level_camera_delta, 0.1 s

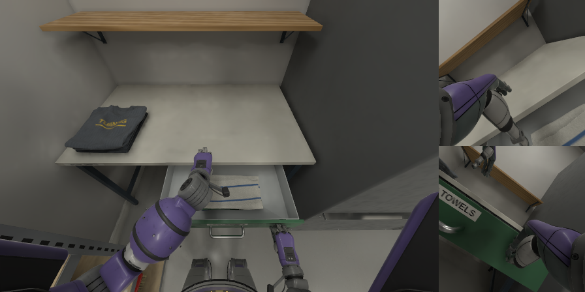R 228 709 108, 0 77 64, 1 -64 77, 0, tips 15 40 124, 21 51 126, 5 47 124, -13 51 122. L -47 524 307, 0 94 34, 0 34 -94, 96, tips 15 12 123, 21 -105 124, 4 -106 125, -12 -107 122. Base. Head 0 52. Camera 1428, 0 78 62, 100 0 0

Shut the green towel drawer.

R500500520500500500500t500504499i500497499m500502501r500501500 L500500501500500500499t500500500i500501501m500500500r500501500 B500500500
